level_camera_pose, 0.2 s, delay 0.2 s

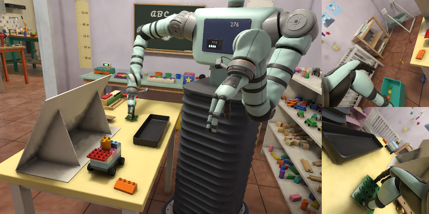R -135 437 1073, -1 100 0, -10 0 -100, 33, tips 13 8 105, 13 71 106, 5 37 54. L 153 196 473, 0 100 0, 61 0 79, 81, tips 13 10 103, 18 -89 104, 3 -90 105. Base. Camera 457, 2 33 94, 100 -5 0
R466609518499600500490500400033t500500500i500500500m500500500 L538549368500600500561500579081t500500500i500500500m500500500 B500500500

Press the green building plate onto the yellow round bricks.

R466607518499600500490500400015t501513499i501487499m500501499
